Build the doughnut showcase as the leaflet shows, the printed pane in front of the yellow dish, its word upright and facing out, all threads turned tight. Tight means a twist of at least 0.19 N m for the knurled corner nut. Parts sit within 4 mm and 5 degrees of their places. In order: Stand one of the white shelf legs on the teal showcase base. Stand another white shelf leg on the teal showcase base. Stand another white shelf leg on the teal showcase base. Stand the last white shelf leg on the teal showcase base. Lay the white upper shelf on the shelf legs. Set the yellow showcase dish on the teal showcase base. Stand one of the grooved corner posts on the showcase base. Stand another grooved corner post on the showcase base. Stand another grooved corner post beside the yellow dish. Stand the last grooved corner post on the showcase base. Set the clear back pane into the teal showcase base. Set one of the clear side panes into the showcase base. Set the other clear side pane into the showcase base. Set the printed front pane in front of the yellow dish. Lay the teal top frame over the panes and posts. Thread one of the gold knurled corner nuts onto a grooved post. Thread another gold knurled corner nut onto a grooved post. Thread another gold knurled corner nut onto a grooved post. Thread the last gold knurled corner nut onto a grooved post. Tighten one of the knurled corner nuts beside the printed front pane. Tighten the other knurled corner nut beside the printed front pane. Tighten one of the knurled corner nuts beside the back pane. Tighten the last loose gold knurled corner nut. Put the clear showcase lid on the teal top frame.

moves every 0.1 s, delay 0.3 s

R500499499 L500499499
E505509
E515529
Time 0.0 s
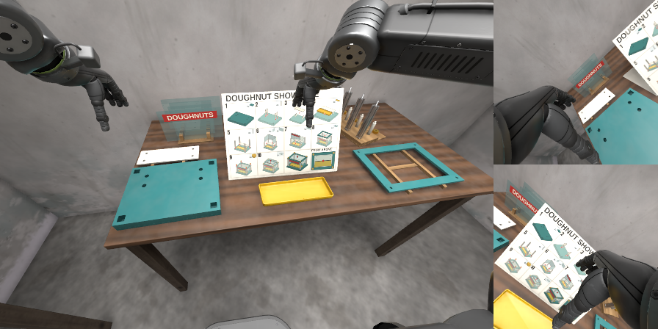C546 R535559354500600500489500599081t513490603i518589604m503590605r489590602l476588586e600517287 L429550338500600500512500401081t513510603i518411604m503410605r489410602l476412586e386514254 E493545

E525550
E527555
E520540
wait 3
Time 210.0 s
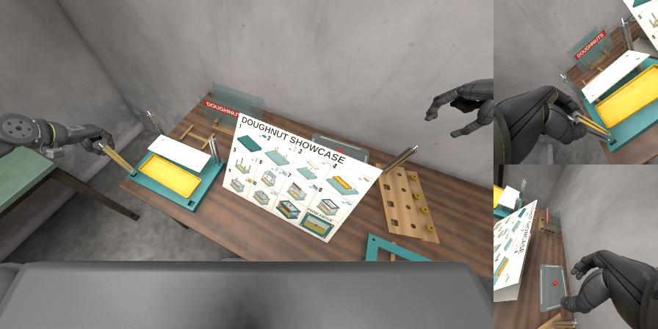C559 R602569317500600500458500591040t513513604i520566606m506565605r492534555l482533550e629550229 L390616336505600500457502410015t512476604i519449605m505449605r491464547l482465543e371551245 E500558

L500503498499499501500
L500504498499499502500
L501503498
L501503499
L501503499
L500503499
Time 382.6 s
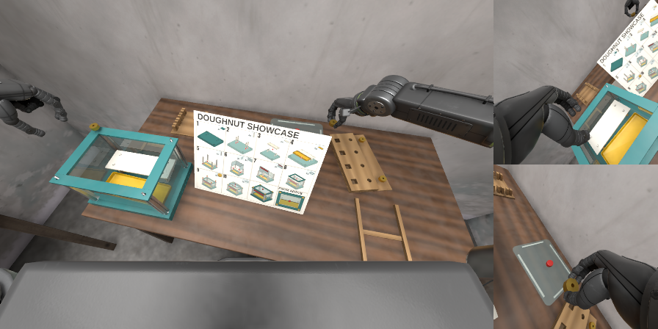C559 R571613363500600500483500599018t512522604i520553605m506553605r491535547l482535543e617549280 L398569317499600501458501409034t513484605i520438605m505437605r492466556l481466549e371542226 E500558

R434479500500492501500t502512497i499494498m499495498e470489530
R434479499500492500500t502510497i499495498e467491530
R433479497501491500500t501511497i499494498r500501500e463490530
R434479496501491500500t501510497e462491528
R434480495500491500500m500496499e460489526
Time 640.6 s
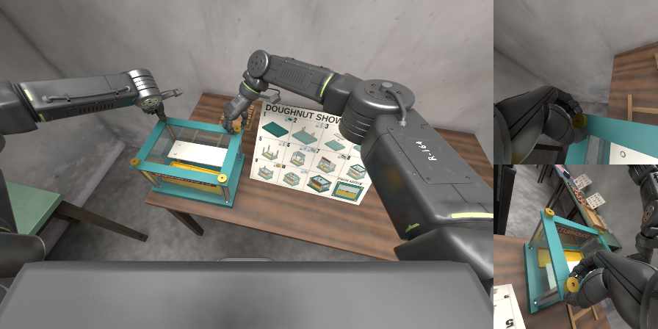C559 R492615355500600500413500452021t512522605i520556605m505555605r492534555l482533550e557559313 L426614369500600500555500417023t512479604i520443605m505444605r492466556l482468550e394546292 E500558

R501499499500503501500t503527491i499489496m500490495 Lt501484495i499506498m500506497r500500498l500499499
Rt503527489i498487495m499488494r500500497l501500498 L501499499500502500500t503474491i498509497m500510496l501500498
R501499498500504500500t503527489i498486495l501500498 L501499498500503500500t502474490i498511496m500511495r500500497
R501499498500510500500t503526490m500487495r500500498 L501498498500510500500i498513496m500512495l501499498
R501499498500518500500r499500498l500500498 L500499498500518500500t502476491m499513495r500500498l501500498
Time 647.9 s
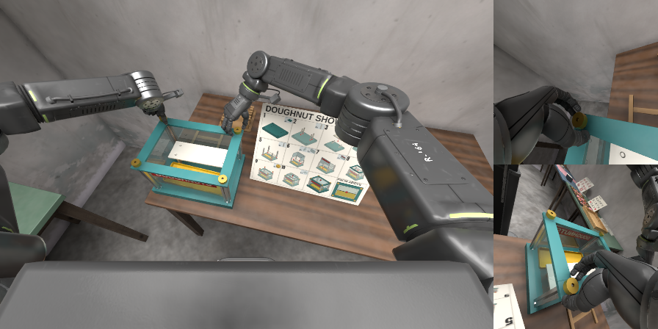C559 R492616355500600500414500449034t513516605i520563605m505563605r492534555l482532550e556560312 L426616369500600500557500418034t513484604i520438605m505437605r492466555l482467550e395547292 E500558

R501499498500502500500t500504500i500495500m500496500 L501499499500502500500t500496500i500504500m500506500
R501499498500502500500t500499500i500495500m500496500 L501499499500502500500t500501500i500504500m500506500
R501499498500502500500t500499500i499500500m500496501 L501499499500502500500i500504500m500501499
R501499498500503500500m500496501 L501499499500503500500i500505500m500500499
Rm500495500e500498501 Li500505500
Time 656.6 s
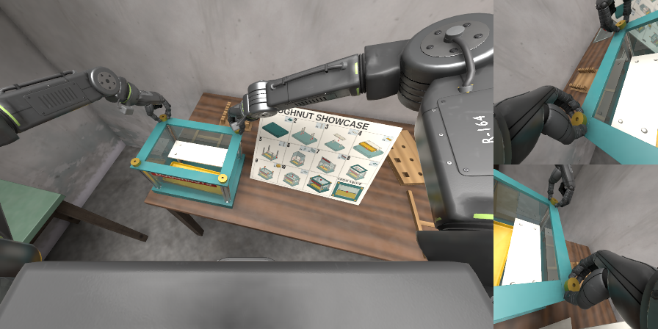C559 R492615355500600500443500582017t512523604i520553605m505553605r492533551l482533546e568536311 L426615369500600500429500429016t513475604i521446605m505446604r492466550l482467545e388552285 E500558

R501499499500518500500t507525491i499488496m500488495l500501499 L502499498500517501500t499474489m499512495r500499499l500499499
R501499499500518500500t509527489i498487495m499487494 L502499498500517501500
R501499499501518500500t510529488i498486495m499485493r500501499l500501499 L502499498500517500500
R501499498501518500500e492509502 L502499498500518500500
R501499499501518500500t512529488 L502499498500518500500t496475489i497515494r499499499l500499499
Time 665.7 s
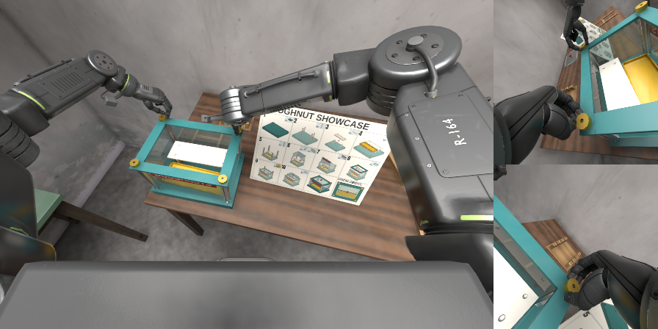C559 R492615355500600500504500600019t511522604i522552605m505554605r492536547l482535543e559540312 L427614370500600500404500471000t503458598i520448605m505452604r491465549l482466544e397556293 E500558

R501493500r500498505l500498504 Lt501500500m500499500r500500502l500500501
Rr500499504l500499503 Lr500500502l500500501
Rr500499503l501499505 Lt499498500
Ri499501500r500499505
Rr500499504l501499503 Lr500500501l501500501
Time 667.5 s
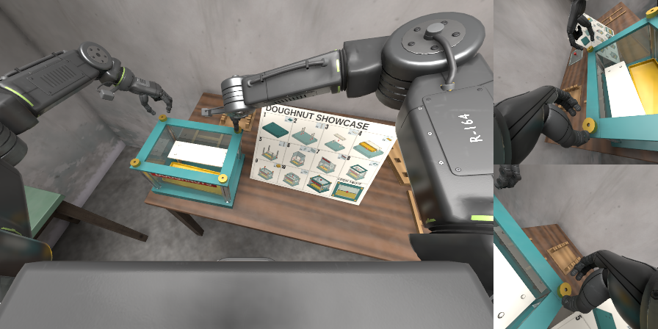C559 R492609355501600500495500600035t512515604i520562605m506563605r492533555l482533550e562536312 L427608370500600499407500462035t513484604i520437605m505437606r491466556l482467550e394553291 E500558

R501498499500477500500 L501499498501476500500
R501498499500476501500 L501498498501476500500
R501498499500476501500 L501498498501476500500
R502499499500476500500 L501498497500476500500
R502499499500476500500 L501498497500476500500
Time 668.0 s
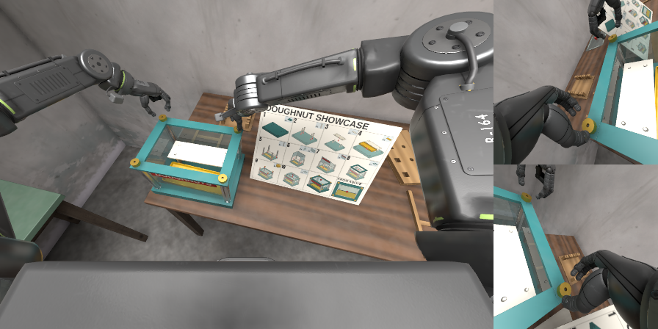C559 R492608355501600501463500593035t512515604i520562605m506563605r492533555l482533550e567536311 L426608370500600499424499435035t513484604i520437605m505437606r491466556l482467550e389550286 E500558

R502499499500476500500 L501498498500476500500
R501499499500477500500 L501498498500476500500e501486500
R501499499500477500500 L502498498500476500500
R501499499500477500500 L502498498500476500500
R501498499500476501500e504512501 L502498498500476500500
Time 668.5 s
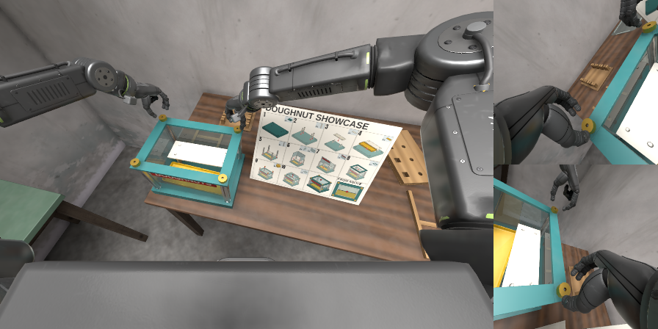C559 R492608355501600501436500577035t512515604i520562605m506563605r492533555l482533550e572536310 L426608370500600499448499415035t513484604i520437605m505437606r491466556l482467550e386546283 E500558

R501498499500476501500 L501498498500476500500
R502499499500476500500 L501498498501476500500
R502499499500476500500 L501498499501476501500
R502499499500476500500 L501498499501476501500
R501499499500476500500 L501498499500476500500
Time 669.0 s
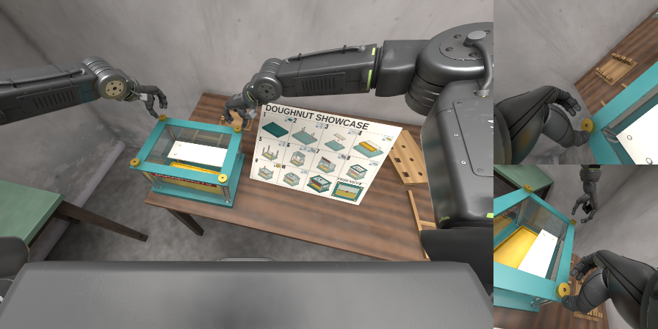C559 R492608356500600501413500549035t512515604i520562605m506563605r492533555l482533550e574539310 L426608369500600499482499402035t513484604i520437605m505437606r491466556l482467550e387542283 E500558

R501499498500476500500 L501498498500476500500
R501499498500475501500 L501498498500476500500
R501499498500475501500 L500499498500476501500
R501499498500476500500 L501499498500476501500e513498514
R501499499500476500500 L501499498500477501500
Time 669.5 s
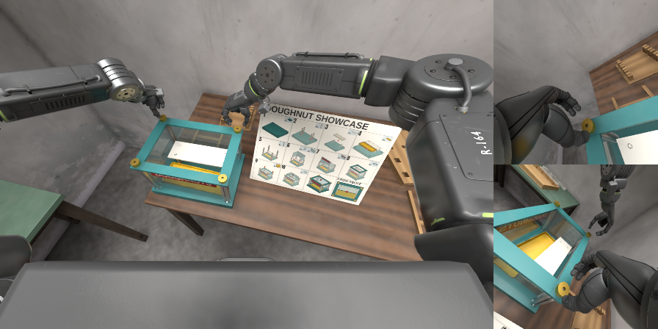C559 R492608356501600500402501518035t512515604i520562605m506563605r492533555l482533550e574548310 L426607369500600500516500401035t513484604i520437605m505437606r491466556l482467550e389541285 E500558

R501499499500476500500e480507503 L501499498500478500500
R501499499500476500500 L501503498500482500500
R501499498500477500500 L501506498500488500500
R500498498500477500500 L501506499500493501500
R501499498500478500500
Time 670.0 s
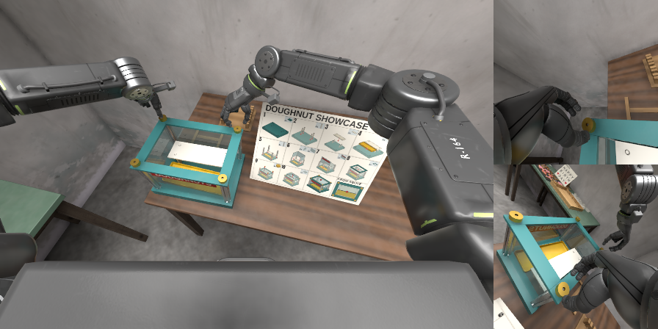C559 R492608355500600500401500483035t512515604i520562605m506563605r492533555l482533550e568554312 L426607369500600500548500412035t513484604i520437605m505437606r491466556l482467550e393541290 E500558

R501503499501482500500
R501506498501488499500
R501506498
R501503498500497499500
R501501499500499500500
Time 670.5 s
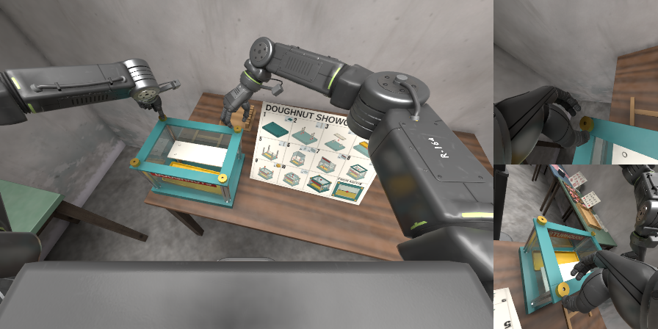C559 R492607355500600500412500453035t512515604i520562605m506563605r492533555l482533550e560556313 L426609369500600500558500418035t513484604i520437605m505437606r491466556l482467550e395541292 E500558

hold
hold
hold
R501505498 L501505499
R501511498 L501510499
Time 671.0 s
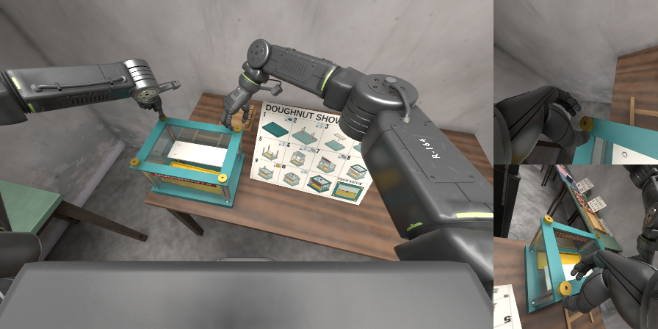C559 R492609356500600500414500448035t512515604i520562605m506563605r492533555l482533550e557557313 L426609369500600500558500418035t513484604i520437605m505437606r491466556l482467550e395541292 E500558

R501514498 L501514499
R501514499 L501514499e504504504
hold
L501504499
hold
hold
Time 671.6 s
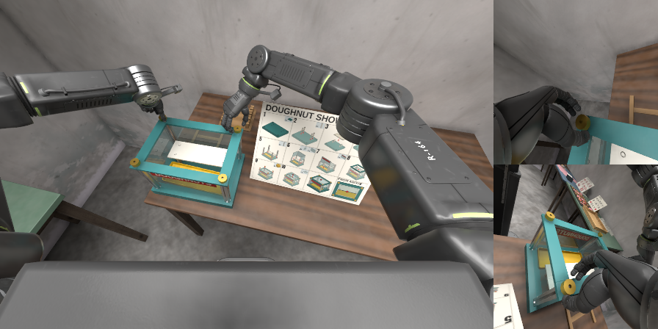C559 R492613355500600500414500448035t512515604i520562605m506563605r492533555l482533550e556559313 L426613369500600500558500418035t513484604i520437605m505437606r491466556l482467550e395543293 E500558

R501501498t500502500i500498500m500498500 L502501499t500497500i500502500m500503500
R501502498t500505500i500496500m500496500 L501502499t500495500i500505500m500506500
R501502498m500496500 L501502499
Ri500496500m500496500 Lt500496500i500504500m500506500
Rt500503500i500496500m500496500 Lt500496500i500504500m500506500
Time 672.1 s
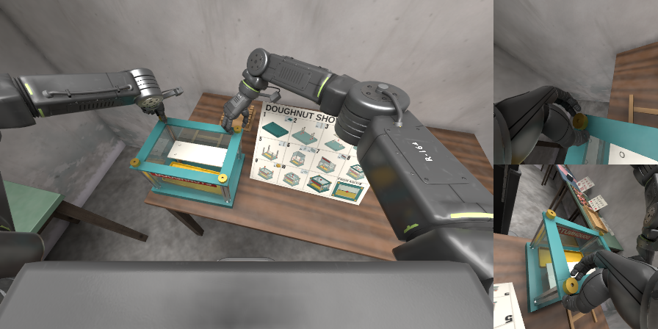C559 R492614356500600500414500448033t513516604i520562605m506562605r492533555l482533550e556560313 L426614369500600500558500418032t513483604i520438605m505439606r491466556l482467550e396543293 E500558

Ri500496500m500496500 Lt500496500i500504500m500506500
Rt500503500i500496500m500496500 Lt500501500i500504500m500501499
Rt500498500i500496500m500496500 Lt500501500i500504500
Ri500501500m500495500 Lt500499500i500501500m500503499
Rt501505499i500498499m500498499 Lt501487497i499504499m499508498r500500499l500500499
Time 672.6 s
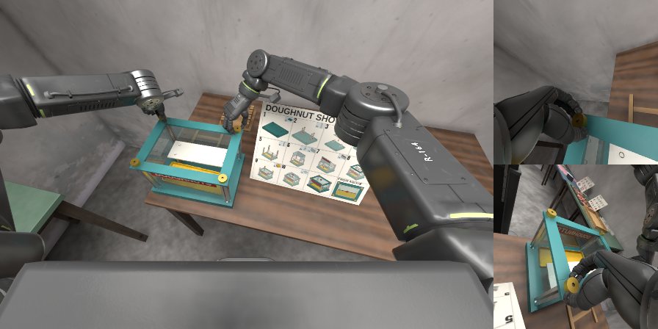C559 R492615355500600500414500448022t512521604i520555605m506555605r492533555l482533550e556560312 L426615369500600500558500418021t513479605i520445605m506445606r491466556l482467550e396544293 E500558

Rt502517496i499493498m499494497r500501498l500500498 Lt502478493i498509497m499512496r500500497l500500498
R502500499500501500500t503526491i498488496m499490494r500500497 L502499499500501500500t501481494
R502499498500505500500t502520494i499491497m499491496l501500498 L501499499500505500500t502479493i499510497m500512495l501500498
R501499498500510501500i499490497m500490496r500500498l501500498e510497500 L501499499500510500500r500500498l501500498
R501499498500513501500t502520494r500500498 L501499498501513500500r500500498
R501499498500515501500i498490497r500500498l500500498 L501499498501515500500r500500498l500500498
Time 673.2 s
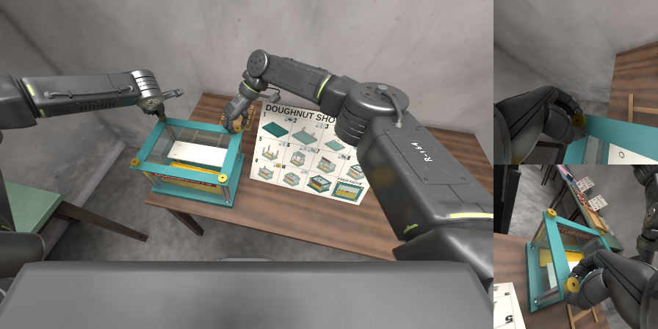C559 R492615355500600500414500449018t513523604i520554605m505553604r492534553l482533548e556560312 L426615369500600500557500418018t512477604i520446605m505446606r492466553l482467548e396544293 E500558

R502499498500515500500t503522493m499490496r500500498l500500498 L502499499500515500500t502477492i498511496m499512494r500500498l500500498
R502499498500515500500t503520494i498492498r500500498 L502499499500515500500t501475490i498512495m499514493r500500498
R502499499500515500500m499490496r500500498l500501498 L502498499500515499500t501472489i498514495m499514493r500500498l500500498
R501499499500515501500t506521493i498492497m499489495r499501498 L502498499500516499500r500499498
R501500499500516501500t507524491i498490496m499487494 L502498499500516500500t499473489i498515495l500499499
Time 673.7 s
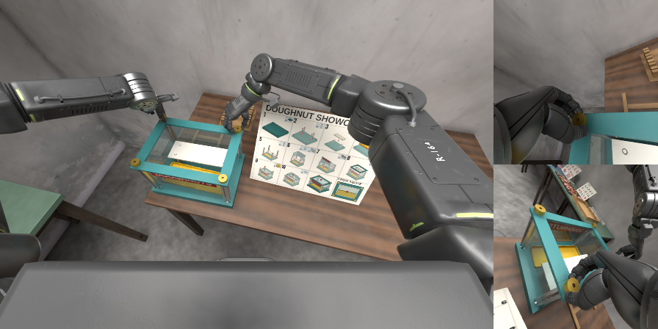C559 R492615355500600500406500465018t511523604i520552605m506554605r492534550l482533545e562559312 L426615369499600500541500409017t514476604i520446605m505448605r492466550l482467545e393544291 E500558

R501500499500516501500t508526490i498489496m499486494l500501499 L502498499500516500500l500499499
R501499500500516500500t508528489i498489496m499485493r500501499 L502499499500516500500
R501499500500516500500t509527489 L501499499500516500500t497474489r500499499l500499499
R501499500500516500500r500501499e508491499 L501498499500516500500e497496496
R502499500500516500500 L501498500500515500500
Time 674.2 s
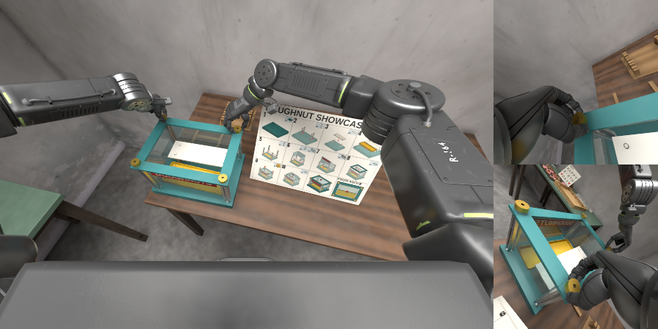C559 R492615355500600500401500486017t509523604i520551604m506554605r491534548l482534543e568558311 L426615369500600500521500402015t516475604i521446605m503449605r492465548l482466543e391544288 E500558

R502499500500516500500t512528489r500501500 L501498500500515500500
R502499500500515500500 L502498500501515500500t494475489r500499499
R501499500500511501500t514527489m497483492 L502498499501511500500
hold
Rt515528489 Lt491475489i497516494
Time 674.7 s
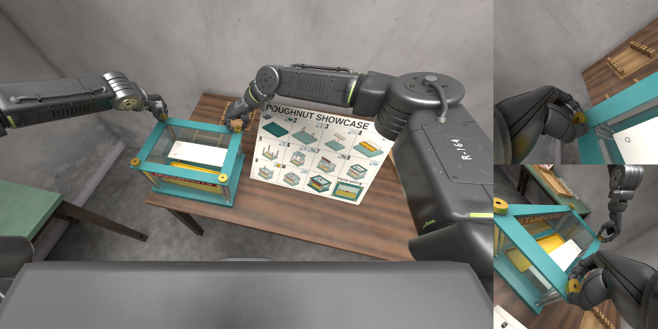C559 R492615355500600500400500508016t507523603i520550604m507555605r492536547l482535543e572554311 L426615369500600500499500400014t518475604i521445605m503450604r492465547l482465543e389543286 E500558

hold
Rt516528488 L502498499500501500500
Lt490475488m502511494
hold
Rt516528487 Lt489475488
R502499501501500500500t509515496i498495498m500492497 L504498499500500500500t495487496i499508498m500506498
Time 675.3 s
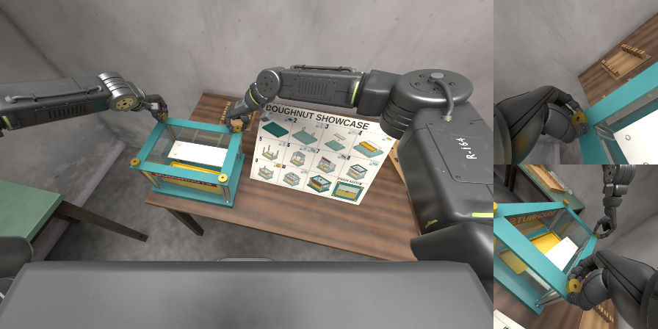C559 R492615355499600500401500514016t507523604i520550604m505554605r492536547l482535543e574553311 L426615369500600500492500400014t518475604i520445605m503450604r492464547l482465542e388543285 E500558

R502499501501498500500t499500500i500499500m500499500 L505498499500498500500t501499500i499500500m499500500
R502499502501496500500t499499500i500501500m500501500 L505499499500488500500t501500500i500499500m499499500
R502499502500494500500t500499500i500502500m500501500 L504499499500471500500t501501500i500499500m500498500
R502500501500495500500t500499500i500502500m500502500 L504499499500455500500t500501500i500498500m500498500e516500518
Rt500498500i500502500m500503500 L503499499500445500500t500502500i500497500m500498500e524501526
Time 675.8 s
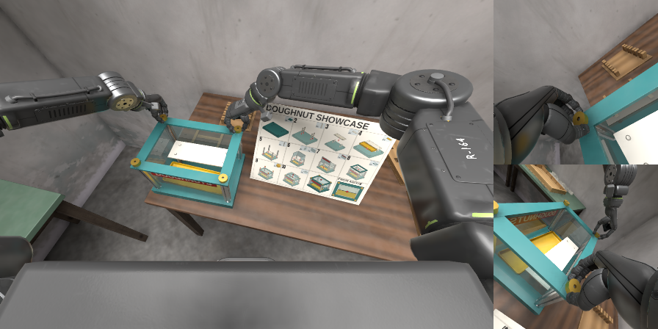C559 R492615355500600500401500513018t507522604i521551605m505555605r492536547l482535543e574553311 L426615369500600500494500400017t517477604i520444606m503450605r492464547l482465542e389543285 E500558

Rt502496500i499506500m500505500r500500501l500500501 L502499499501451501500t498506500i499495500m501492500r500501503l500501503
R501499499500499500500t503497500i499507500r500498505l500498504 L501499498501468501500t497506500i500497500m501491499
Rt504498500i498507500r500499504 Lt496503500m501491499r500502506l500502505
Ri499503500l500499502 L500499498m502497500r500501503l500501502
R500499498r500500502l500500501 Lm502500501
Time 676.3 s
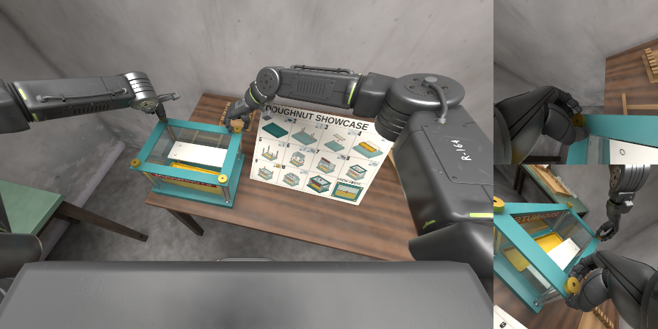C559 R492616355500600500400500508027t509518604i521557605m505559605r492536548l482535544e572555311 L426616369501600500551500414027t516481604i520440606m503443605r492464548l482465544e393544291 E500558

Rl501500501 Lm501502501r500500502l501500501
Rt501500501 Lt499497500i500504500r500501504l501500503
Rr500500502l500500501 Lt500495500i500506500m500505500
Rl500500501 L500499499i499506500m500506500
Rr500500502l500500501 Lt500496500i499507500
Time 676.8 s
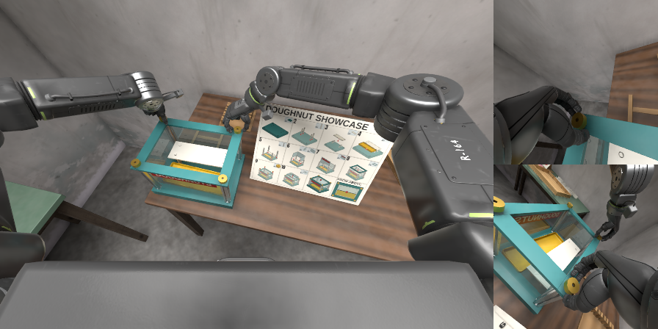C559 R492616355500600500400500507031t512517604i519562605m505561605r492534553l482533547e572555311 L426616369500600500557500418032t513483604i520439606m505438606r492466553l482467547e396544293 E500558

Rl500500501 L500499499500501500500t500496500i500507500m500506500
Rl500500502 Lt500501500i500501499m500506499
Lt500499500i500503499m500501500
Lt501488497i498509498m500505498r500499499
Lt502477493i498514496m500509496r500500497l500500498
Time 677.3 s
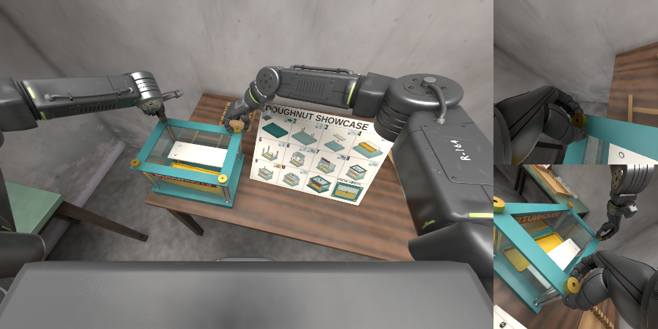C559 R492616355500600500400500507031t512517605i519562605m505561605r492534555l482533549e572555311 L426616369500600500557500418021t513479605i520446606m505445606r492467556l482467550e395544293 E500558

hold
Lt501478492i498514495m499511495
Lt501477492i497515495r500500498l501500498
Lt501474490i497516494m499512495r500500498
L500499498500504500500t502472488i497518493m500514494r500500498l501500498
L500499498500509500500t502471488i497518493r500500498l500500498
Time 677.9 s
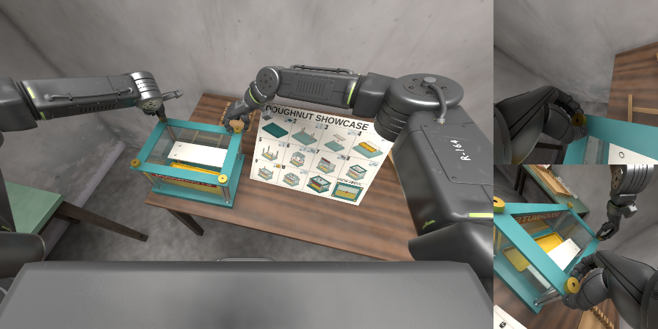C559 R492616355500600500400500507031t512517605i519562605m505561605r492534555l482533550e572555311 L426616369500600500557500418017t514477604i521447606m505446605r492467553l482467548e395544293 E500558

L500499498500513500500r500500498
L501499498500515500500t500471488r500500498l500500498
L501499498500516500500
L501499498500516500500
L501499498500516500500t497471488m499512495r499499499l500499499
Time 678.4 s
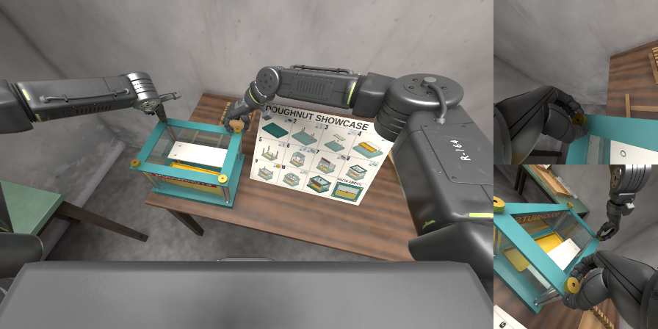C559 R492616355500600500400500507031t512517605i519562605m505561605r492534555l482533550e572555311 L426616369500600500549500413017t516477604i521447606m505447605r492467550l482467545e394545291 E500558

L502499498500515500500
L502499498500515500500
L502499498500515500500e497496496
L501499499500515500500i495519492m501511494r500499499l500499499
L501499499500515500500
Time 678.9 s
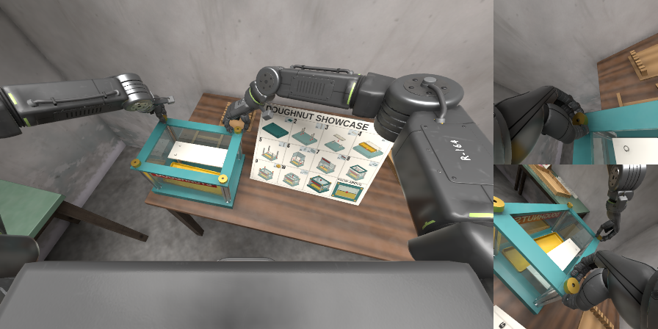C559 R492616355500600500400500507031t512517605i519562605m505561605r492534555l482533550e572555311 L426616369500600500529500404016t515476604i522447606m504449605r492466548l482466543e391545288 E500558

L501499499500516500500
L501499499500516500500t496472488m501511495r500499499
L501498499500515500500
L501498498500514500500
L501498498500510500500t493472488i498521492r500499500
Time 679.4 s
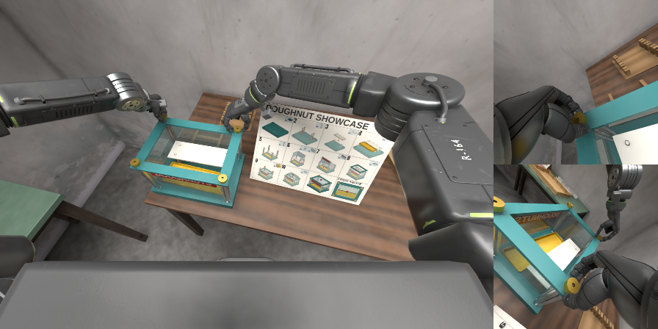C559 R492615355500600500400500507031t512517605i519562605m505561605r492534555l482533550e572555311 L426615369500600500510500401016t517476604i519446606m504449605r492465547l482465542e389543286 E500558

hold
hold
Lt491473488m501508496
hold
hold
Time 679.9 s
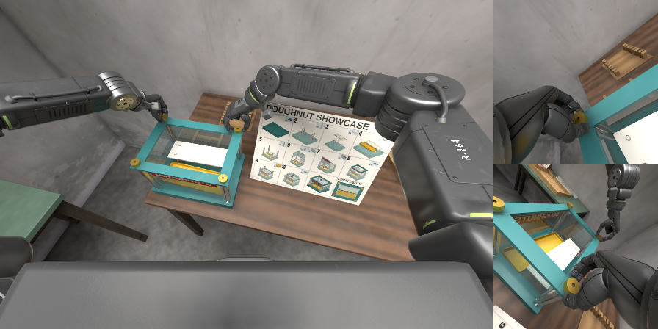C559 R492615355500600500400500507031t512517605i519562605m505561605r492534555l482533550e573555310 L426615369500600500494500400015t518475604i521446606m504450604r492464547l482465542e388543285 E500558

R501493498t500496500i500504501m500505500 Lt495486495i498511497m500504498
R501486498 Lt501500500i500501500m500501500
R501478499i500503500 Lt500501500i500499500m500499500
R501474499e501485500 L503497499t500502500i500498500m500498500
R501473499 L502491499t499502500m500497500
R502476499 L501483498t499502500i499498500m500497500
R502483498 L498472494500501500500t497507500i499492499m501492500r500501503l500501503
